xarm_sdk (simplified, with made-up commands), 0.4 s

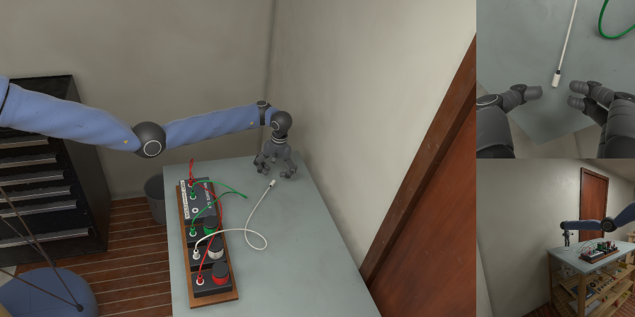R 755 -876 62, 1 1 -100, -13 99 0, 42, tips 0 -33 159, 15 31 160, -15 31 160. Base. Camera -219 -1191 1056, 66 33 -67, 47 -88 3
arm.set_servo_cartesian([755.2, -875.7, 61.7, 179.8, 0.6, -172.5])
arm.set_gripper_position(234)
arm.move_thumb(0.0, -33.0, 158.7)
arm.move_index(15.2, 31.4, 160.2)
arm.move_middle(-15.2, 31.2, 160.3)
base.move(0.0, 0.0, 0.0)

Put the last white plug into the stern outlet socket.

arm.set_servo_cartesian([753.9, -873.4, 57.5, 180.0, 1.2, -176.5])
arm.set_gripper_position(231)
arm.move_index(15.2, 31.5, 160.1)
arm.move_middle(-15.2, 31.3, 160.2)
base.move(-0.1, 0.1, 0.0)
